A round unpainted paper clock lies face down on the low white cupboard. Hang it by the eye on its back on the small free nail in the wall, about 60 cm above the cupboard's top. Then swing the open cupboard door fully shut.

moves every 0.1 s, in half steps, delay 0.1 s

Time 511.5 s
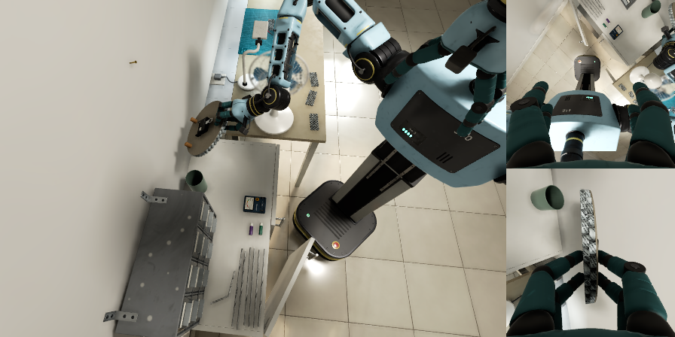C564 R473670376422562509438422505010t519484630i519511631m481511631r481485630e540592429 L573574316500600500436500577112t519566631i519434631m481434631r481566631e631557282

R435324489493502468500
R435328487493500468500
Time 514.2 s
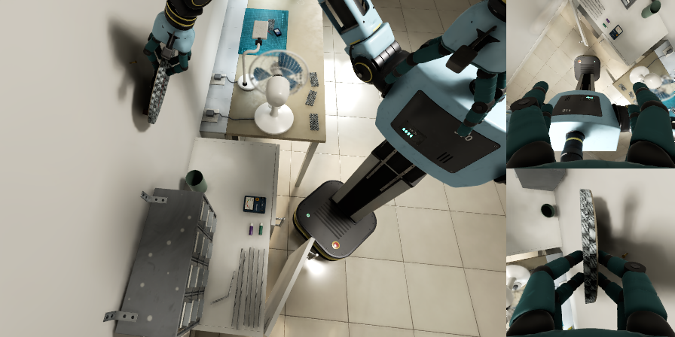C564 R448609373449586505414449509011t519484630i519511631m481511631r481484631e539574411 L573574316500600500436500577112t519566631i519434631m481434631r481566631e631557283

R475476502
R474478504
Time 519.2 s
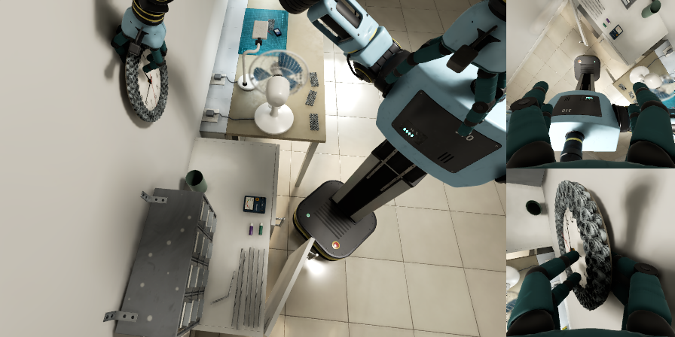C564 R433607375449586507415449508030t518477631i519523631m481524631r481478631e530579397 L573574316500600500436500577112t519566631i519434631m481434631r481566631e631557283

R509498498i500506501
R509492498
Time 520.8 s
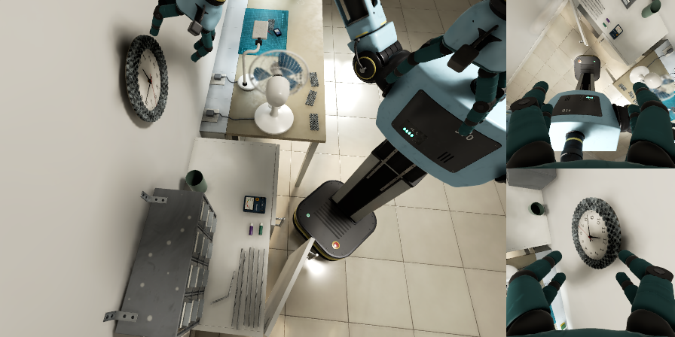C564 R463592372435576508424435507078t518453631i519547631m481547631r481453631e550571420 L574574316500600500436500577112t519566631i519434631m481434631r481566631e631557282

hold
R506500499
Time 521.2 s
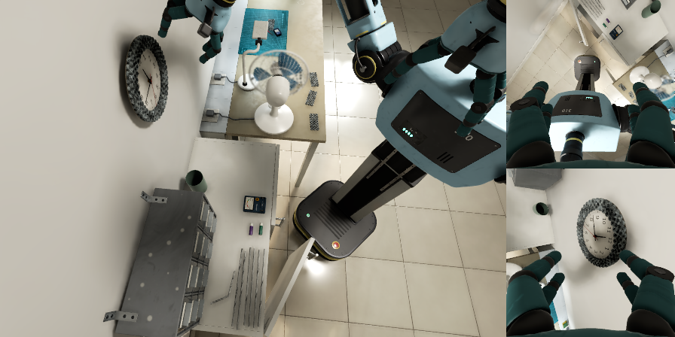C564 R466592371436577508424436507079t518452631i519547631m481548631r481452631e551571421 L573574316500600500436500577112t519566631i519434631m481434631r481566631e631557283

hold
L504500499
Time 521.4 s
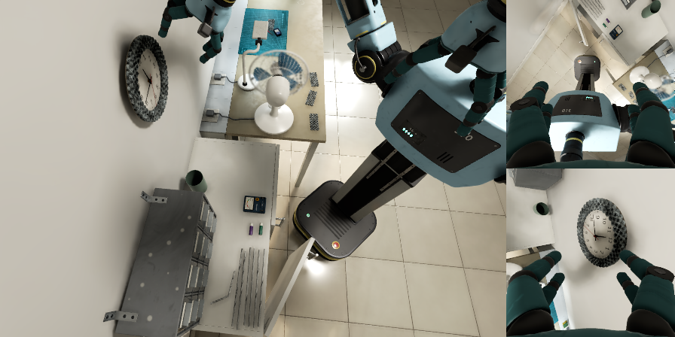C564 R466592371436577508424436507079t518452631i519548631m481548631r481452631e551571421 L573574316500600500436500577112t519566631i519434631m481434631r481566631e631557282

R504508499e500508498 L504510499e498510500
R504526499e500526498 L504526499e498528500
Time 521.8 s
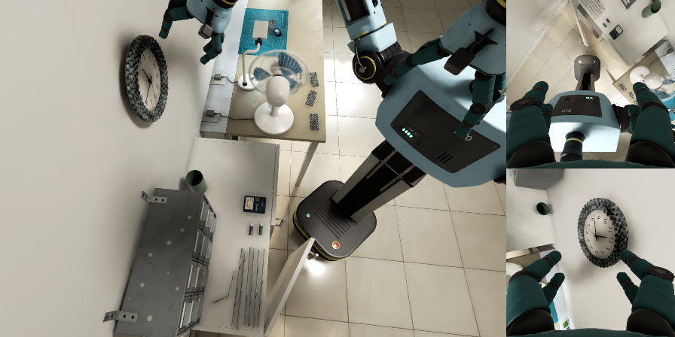C564 R466594371436577508423436507079t518452631i519548631m481548631r481452631e551572421 L573576316500600500436500577112t519566631i519434631m481434631r481566631e631558282

R504564501e497560503 L504566499e501556494
R504560501e498558501 L504562501e500556498
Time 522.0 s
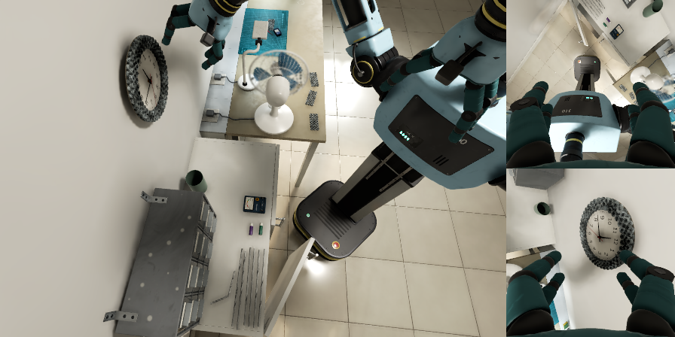C564 R466598371436577508423436507079t518452631i519548631m481548631r481452631e551577421 L573580316500600500436500577112t519566631i519434631m481434631r481566631e631562282

R504548499e499554498 L504548501e497556505
R504528499e499538494 L504530501e496544509
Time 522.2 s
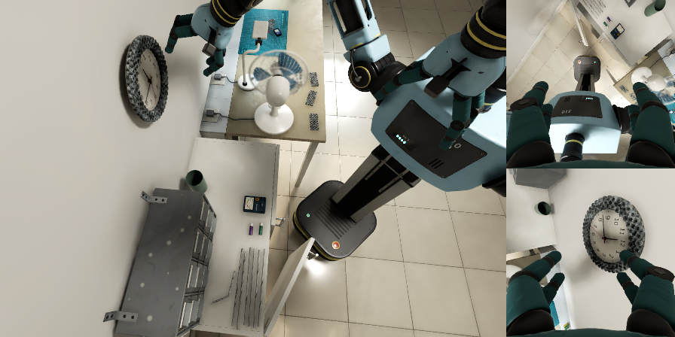C564 R466604371436577508423436507079t518452631i519548631m481548631r481452631e551581422 L573586316500600500436500577112t519566631i519434631m481434631r481566631e631567281

hold
hold
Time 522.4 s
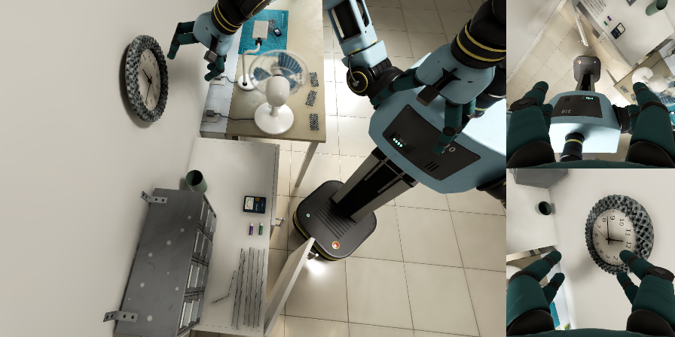C564 R466607371437577508423436507079t518452631i519548631m481548631r481452631e551585421 L573589316500600500436500577112t519566631i519434631m481434631r481566631e631571282

hold
hold
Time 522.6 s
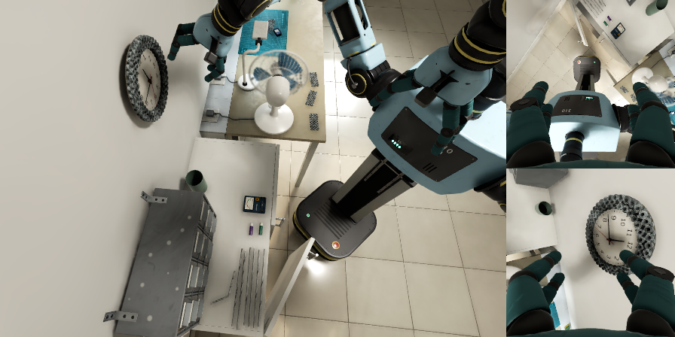C564 R466607371437577508423436507079t518452631i519548631m481548631r481452631e551586421 L573589316500600500436500577112t519566631i519434631m481434631r481566631e631572282

L506514493501498502500
L507532489
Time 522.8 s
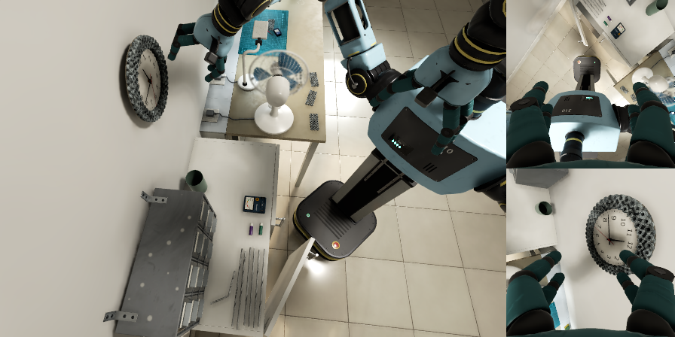C564 R466607371436577508423436507079t518452631i519548631m481548631r481452631e551586421 L573589316500600500436500577112t519566631i519434631m481434631r481566631e631572282

L507562479505494505500
L509590469506492508500
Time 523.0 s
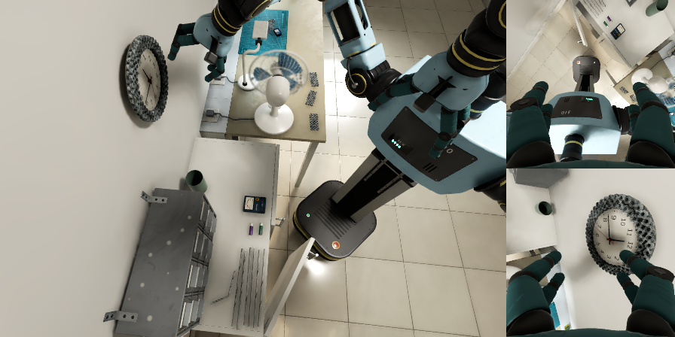C564 R466607371437577508423436507079t518452631i519548631m481548631r481452631e551586421 L573592315499600500436499577112t519566631i519434631m481434631r481566631e632572280

L510622457509488513500e549514407
L512646451509486514500e554520402
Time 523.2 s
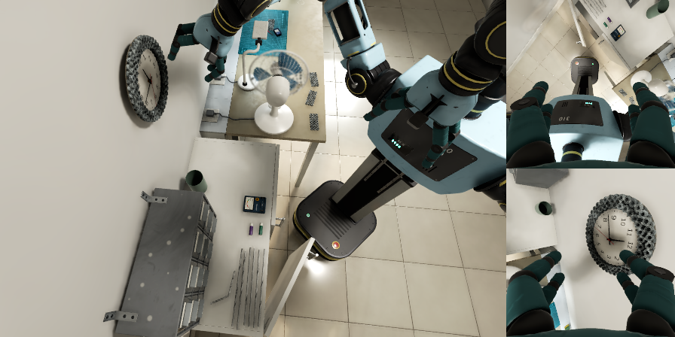C564 R466607371437577508423436507079t518452631i519548631m481548631r481452631e551586421 L573600313497600502434497575112t519566631i519434631m481434631r481566631e634572275

L513662447511486515500e554528404
L515670448511486515500e549534409
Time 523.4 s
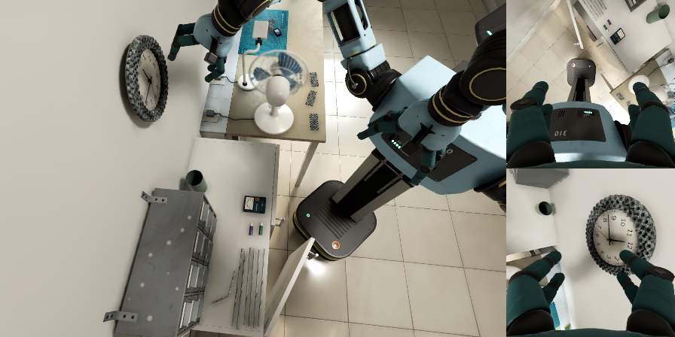C564 R466607371437577508423436507079t518452631i519548631m481548631r481452631e551586421 L574611309493600504431492572112t519566631i519434631m481434631r481566631e639574267

L515672446511486515500e545540416
L515672446511484515500e539542425
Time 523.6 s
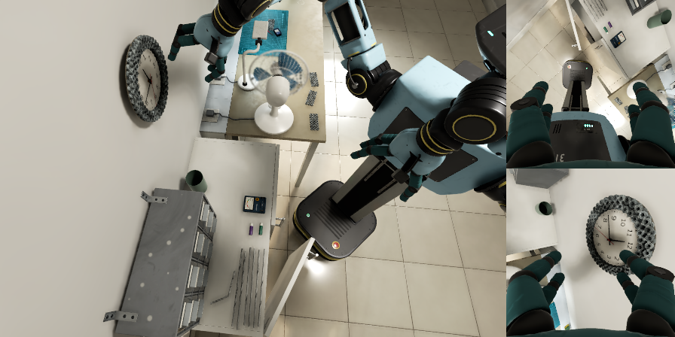C564 R466607371437577508423436507079t518452631i519548631m481548631r481452631e551586421 L574625305488599507429487569112t519566631i519434631m481434631r481566631e643576259

L515672446513484515500e535544432
L515672446512484517500
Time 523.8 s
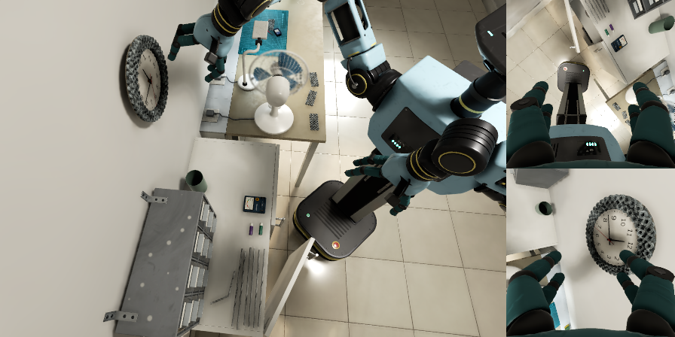C564 R466607371437577508423436507079t518452631i519548631m481548631r481452631e551586421 L575642299483598510426480564112t519566631i519434631m481434631r481566631e647581251

L515670446510484517500
L515670448510486517500
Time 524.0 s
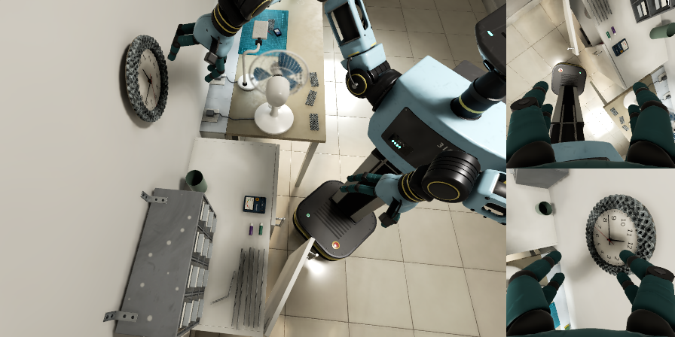C564 R466607371437577508423436507079t518452631i519548631m481548631r481452631e551586421 L575653296479597512424476561112t519566631i519434631m481434631r481566631e648583248

L515670448510486517500
L515670448510486517500e486558456
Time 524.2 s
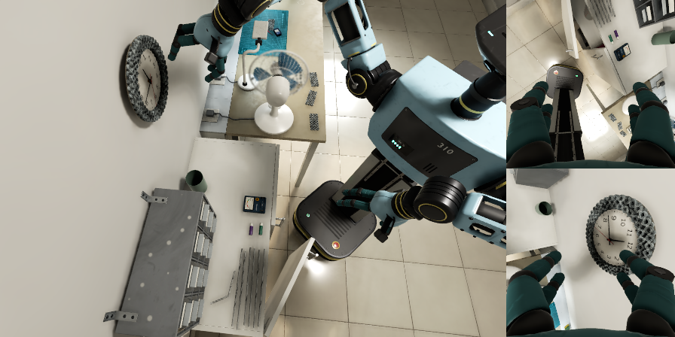C564 R466607371436577508423436507079t518452631i519548631m481548631r481452631e551586421 L576666292474596514423471557112t519566631i519434631m481434631r481566631e649587244

L515670448511484515500e484590439
L515672448511484515500e492634422
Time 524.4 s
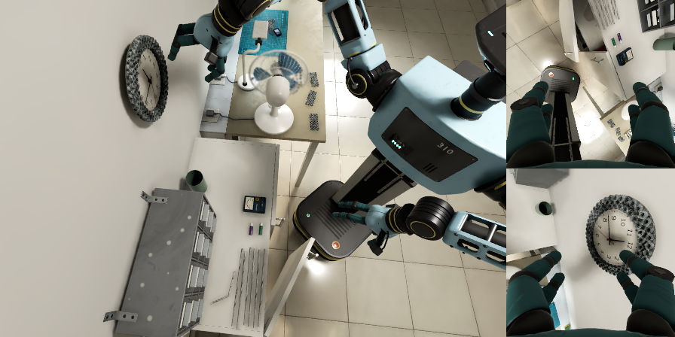C564 R466607371436577508423436507079t518452631i519548631m481548631r481452631e551586421 L576680287469594516422466553112t519566631i519434631m481434631r481566631e649591241

L513672447511484515500e512674415
L511674445510484517500e536700426
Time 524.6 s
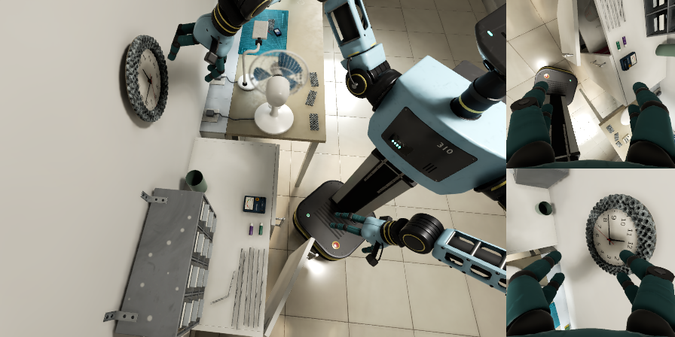C564 R466607371437577508423436507079t518452631i519548631m481548631r481452631e551586421 L577693284465592518422461548112t519566631i519434631m481434631r481566631e647599235

L512674441508482516500e558704446
L514676440508482518500e568696475
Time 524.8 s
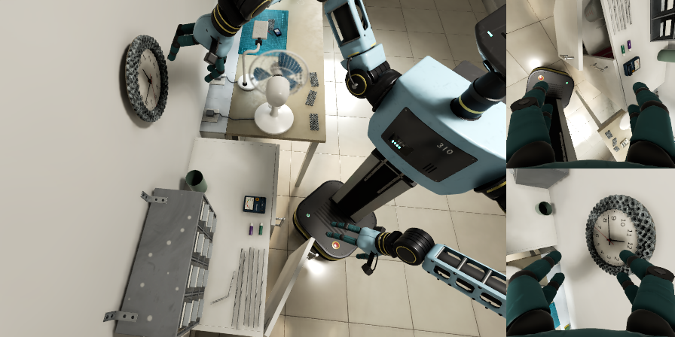C564 R466607371437577508423436507079t518452631i519548631m481548631r481452631e551586421 L577707280461590520422456544112t519566631i519434631m481434631r481566631e649614228

L515676438506482516500e565670495
L516678440506482516500e559652512
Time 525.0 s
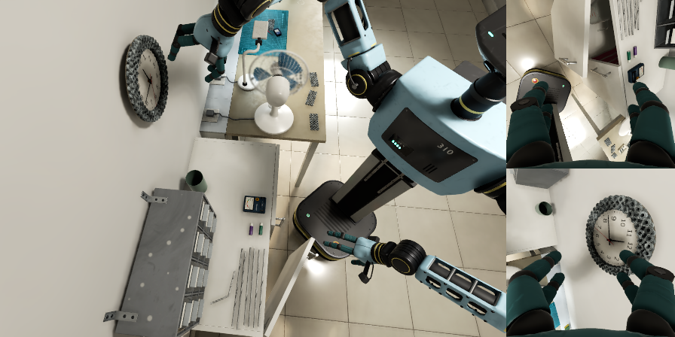C564 R466607371436577508423436507079t518452631i519548631m481548631r481452631e551586421 L577720276456587521422451539112t519566631i519434631m481434631r481566631e654630225

L515676446505484514500
L513672454504486511500
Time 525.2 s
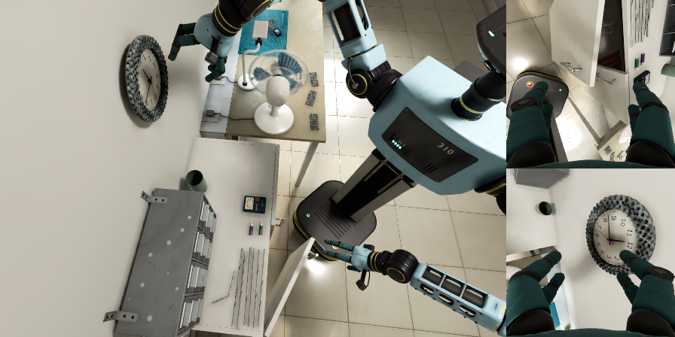C564 R467607371436577508423436507079t518452631i519548631m481548631r481452631e551586421 L578737271450584521423446533112t519566631i519434631m481434631r481566631e660648226

L510666465e509618539
L508660477501494504500e503618548
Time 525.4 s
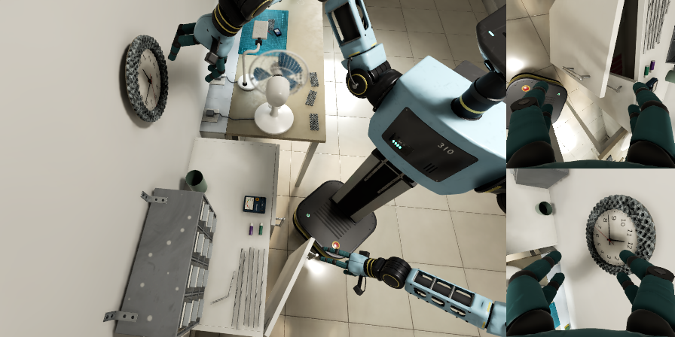C564 R466607371436577508423436507079t518452631i519548631m481548631r481452631e551586421 L579747268448583521423444530112t519566631i519434631m481434631r481566631e660652227

L505644487e500608553
L504624491e494592552
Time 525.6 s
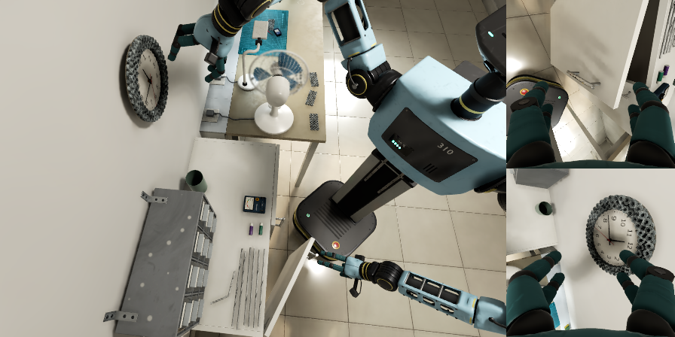C564 R466607371436577508423436507079t518452631i519548631m481548631r481452631e551586421 L579759267447582522423443529112t519566631i519434631m481434631r481566631e660661230

L504596493e490568543
L501568494e488546532
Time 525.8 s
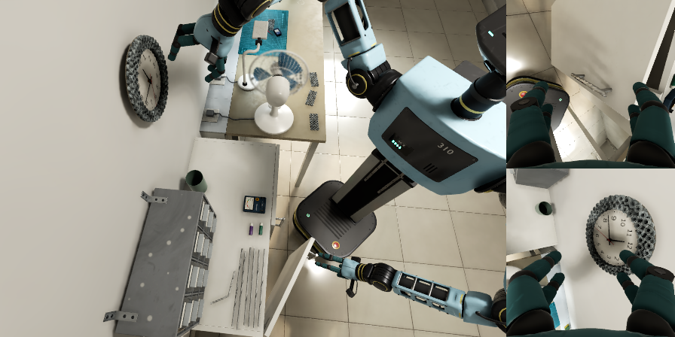C564 R466607371436577508423436507079t518452631i519548631m481548631r481452631e551586421 L579769267447582522423442529112t519566631i519434631m481434631r481566631e660669234

L501540496e491528519
L501520496e495514511
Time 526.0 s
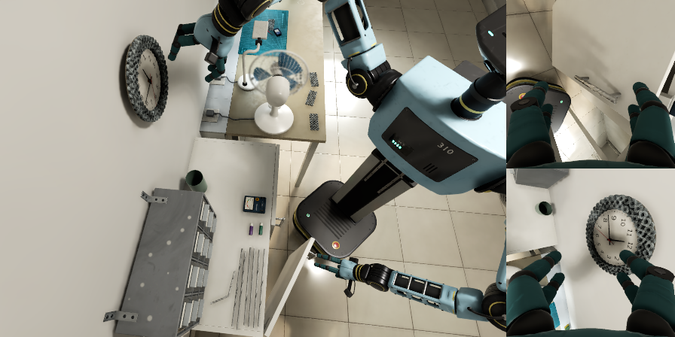C564 R466607371436577508423436507079t518452631i519548631m481548631r481452631e551586421 L579775266447582521423443529112t519566631i519434631m481434631r481566631e658674238

Le497506503
hold
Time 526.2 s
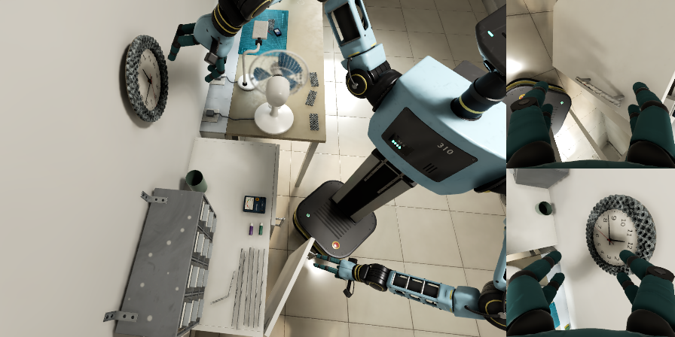C564 R466607371436577508423436507079t518452631i519548631m481548631r481452631e551586421 L579776266447582521423443529112t519566631i519434631m481434631r481566631e658675238

hold
hold
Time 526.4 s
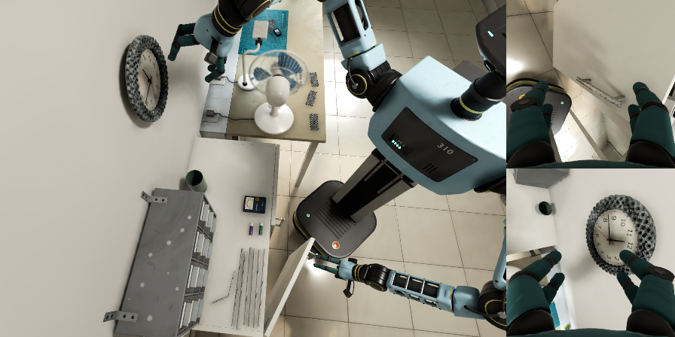C564 R466607371436577508423436507079t518452631i519548631m481548631r481452631e551586421 L579776266447582521423443529112t519566631i519434631m481434631r481566631e658675238

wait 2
L490500508
L473498516500500502500
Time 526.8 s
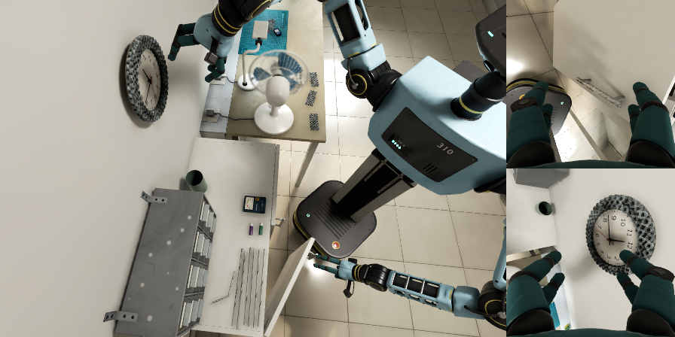C564 R466607371436577508423436507079t518452631i519548631m481548631r481452631e551586421 L579776266447582520423443529112t519566631i519434631m481434631r481566631e658675238

L449498531
L426498542e443522525
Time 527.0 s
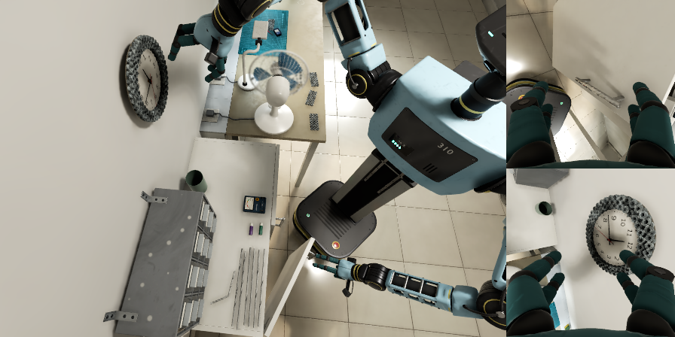C564 R466607371436577508423436507079t518452631i519548631m481548631r481452631e551586421 L578776267446582520423443529112t519566631i519434631m481434631r481566631e657675239

L410498548e425522531
L402498550e413518537
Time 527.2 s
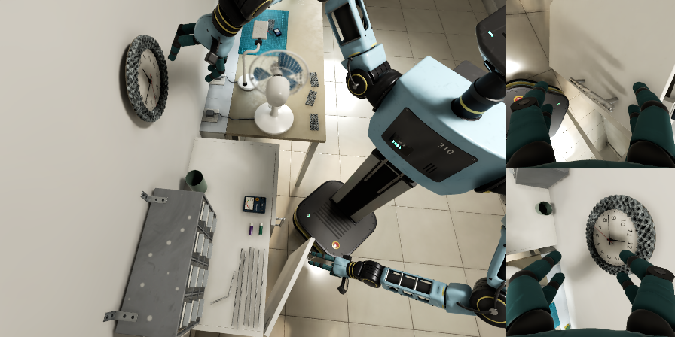C564 R467607371436577508424436507079t518452631i519548631m481548631r481452631e551586421 L573776270446582521424442529112t519566631i519434631m481434631r481566631e654677241

L396498549e405514543
L393498544e400508548
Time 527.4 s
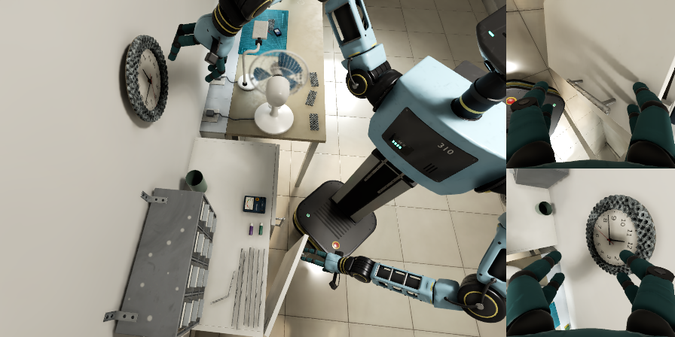C564 R467607371436577508424436507079t518452631i519548631m481548631r481452631e551586421 L565776274446582521424442529112t519566631i519434631m481434631r481565631e647679243

L394498538e397500553
L402498532e398492556
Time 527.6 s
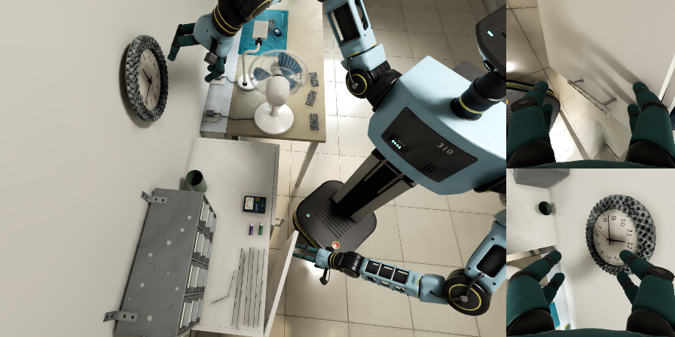C564 R466607371436577508423436507079t518452631i519548631m481548631r481452631e551586421 L554776278446582521424442529112t519566631i519434631m481434631r481566631e635680249

L416496523e409486552
L433496515e425484546
